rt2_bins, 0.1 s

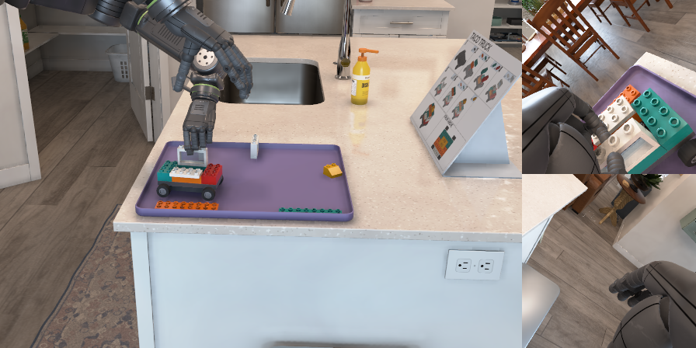R 575 -82 339, 0 0 -100, 100 0 0, 81, tips 13 -10 103, 18 89 104, 3 90 105, -11 90 102, -24 88 86. L 445 291 81, -2 0 -100, 2 100 0, 5, tips 16 -26 89, 15 -49 90, 6 -38 52, -8 -36 47, -18 -35 43. Base. Camera 779 -954 588, -14 91 -40, 99 15 1

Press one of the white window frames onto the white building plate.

0 128 128 128 128 128 128 0 128 128 128 128 128 128 128 128 128 128 128 128 128 128 128 128 128 128 128 128 128 234 128 129 128 128 128 128 128 128 128 128 128 128 128 128 128 128 128 128
